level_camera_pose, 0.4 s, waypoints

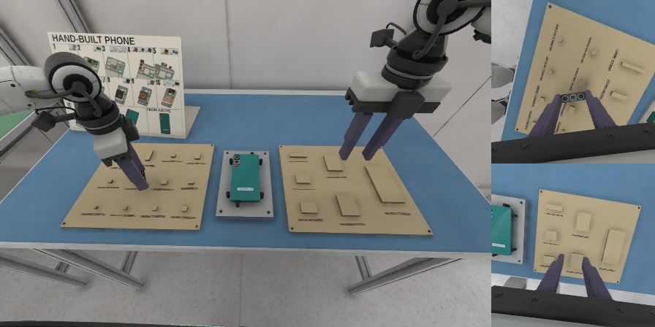R 239 310 295, 0 100 0, 100 0 -2, 40. L -270 407 304, 0 100 0, -45 0 89, 52. Base. Head 2 50. Camera 455, 0 76 65, 100 0 0
R560578324500600500600500498040 L433602326500600500455500589052 B500500500 E500500

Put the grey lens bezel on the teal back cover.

L468599336500600500482500598047
